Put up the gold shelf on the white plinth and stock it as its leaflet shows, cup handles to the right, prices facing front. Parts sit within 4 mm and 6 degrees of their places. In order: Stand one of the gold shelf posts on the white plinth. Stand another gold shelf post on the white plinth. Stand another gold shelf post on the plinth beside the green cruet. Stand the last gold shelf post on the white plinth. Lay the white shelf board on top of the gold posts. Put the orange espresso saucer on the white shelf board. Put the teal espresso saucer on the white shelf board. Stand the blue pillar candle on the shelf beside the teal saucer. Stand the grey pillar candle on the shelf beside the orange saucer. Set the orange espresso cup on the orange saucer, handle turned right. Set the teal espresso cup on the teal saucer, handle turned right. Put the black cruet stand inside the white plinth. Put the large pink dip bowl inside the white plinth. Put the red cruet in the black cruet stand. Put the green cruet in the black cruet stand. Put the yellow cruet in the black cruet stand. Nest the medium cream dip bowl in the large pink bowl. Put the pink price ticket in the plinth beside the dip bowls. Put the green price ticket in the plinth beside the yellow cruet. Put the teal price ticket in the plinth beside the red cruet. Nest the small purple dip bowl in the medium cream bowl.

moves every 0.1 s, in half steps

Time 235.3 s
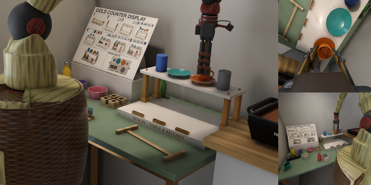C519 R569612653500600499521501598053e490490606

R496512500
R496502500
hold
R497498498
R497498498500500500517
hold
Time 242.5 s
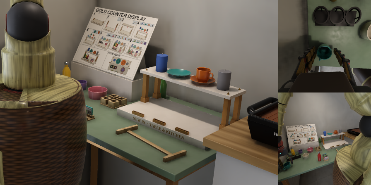C519 R382657720500600500582500442070e399509652

hold
hold
R501498498500500500480
hold
R501496498
hold
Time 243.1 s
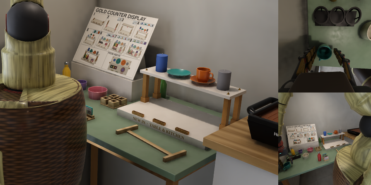C519 R382658720500600500582500442070e399509652

hold
hold
hold
hold
hold
hold
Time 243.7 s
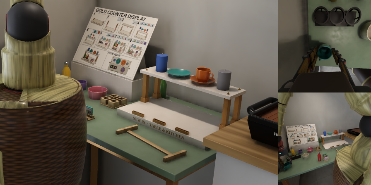C519 R382657720500600500582500442054e399509652

R502474497
R507452492500498500500
R523432476502492501500
R542432455500482500500
R567436433500472500500
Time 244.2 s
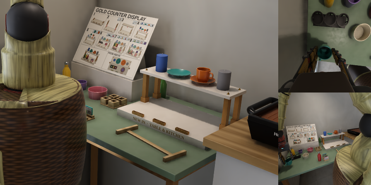C519 R388645714500600501586501449054e403499646

R585444415498466499500
R597454406497462501500
R601458406498460499500
R606460409498458499500
R609460413498456499500
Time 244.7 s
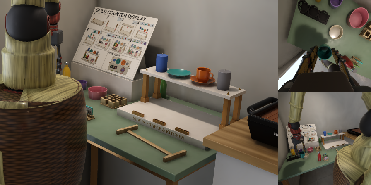C519 R414634692499600501598501482054e417482629

R613460418497456498500
R618458425498456496500
R620458434499456497500
R624458438499454497500
R627458445498454499500
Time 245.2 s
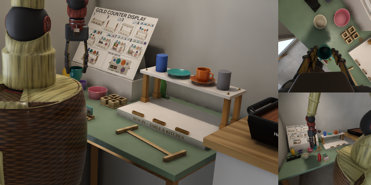C519 R444624675499600501598501522054e430472613

R631456451498454499500
R633456460499454497500
R635456468499454497500
R635456475499454497500
R638458482499454497500
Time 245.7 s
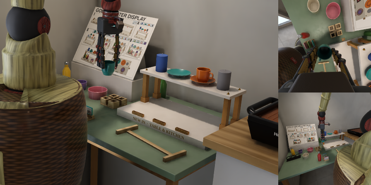C519 R478614666498600501581501559054e442468604

R640458487499456497500
R640458494499456497500
R641458501499456497500
R639458508500456496500
R640460515500458496500
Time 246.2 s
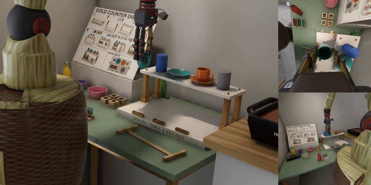C519 R513604666499600500553500585054e456471604

R638462518501458498500
R631466521501460498500
R620476521501464498500
R596494519499470497500
R571510514499478497500
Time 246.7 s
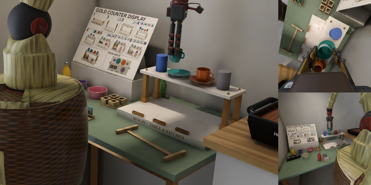C519 R543599672499600499524501597054e473479610

R537524508502488497500
R514526504
R498518499
hold
hold
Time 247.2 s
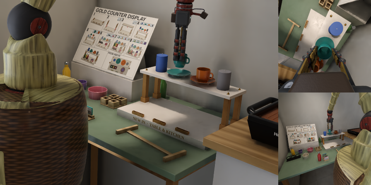C519 R547604672500600500521500598054e477483612

hold
hold
hold
hold
R495496501
hold
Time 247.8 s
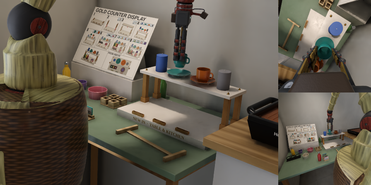C519 R547604673500600500521500598054e477483612

R496496500
hold
hold
R497508498
R496522500
R494530499
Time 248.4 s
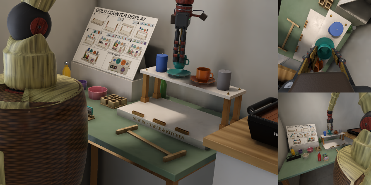C519 R546607673500600500521500598054e477484613

R496526500
R497524498
R497522498
R497512498
R497502498
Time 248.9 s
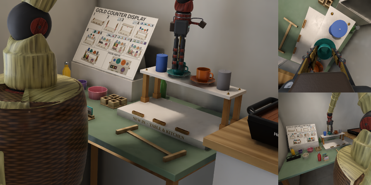C519 R546613673500600500521500598054e479487614

hold
hold
R498498499500500500516
hold
hold
hold
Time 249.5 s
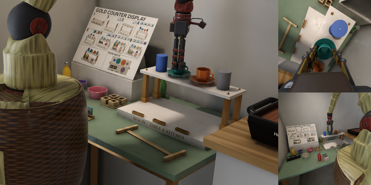C519 R546614673500600501521499598059e479487614

hold
hold
hold
hold
R497474498
R496450500
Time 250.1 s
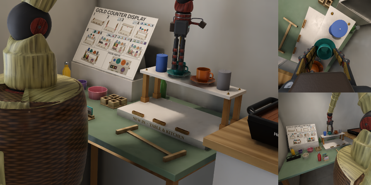C519 R546613673500600500521500598070e479486614

R485432505500502500500
R469436510
R444448525500506500500
R418466537500508500500
R392488550500510500500
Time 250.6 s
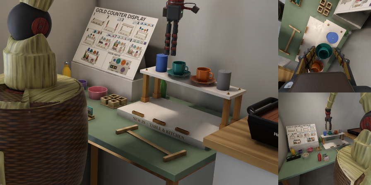C519 R536599677500600501525499597070e470479612

R377506555500512500500
R372522557500512500500
R373528558500512500500
R374534556499512502500
R375538554501512503500
